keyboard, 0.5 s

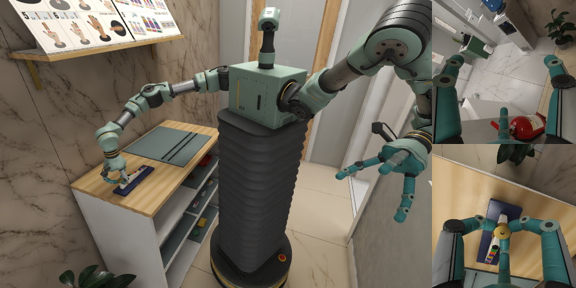R -456 675 802, 1 100 0, -82 1 57, 22, tips 0 -22 132, 15 8 132, -15 10 132. L 351 340 379, -78 41 -47, -37 30 88, 142, tips 0 82 147, 71 -41 147, -71 -41 147. Base. Camera 732, -1 51 86, 100 1 0

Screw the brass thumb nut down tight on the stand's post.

R> d1 e21 x15 thumb 0 1 -1 index -2 0 -1 middle 1 -1 -1
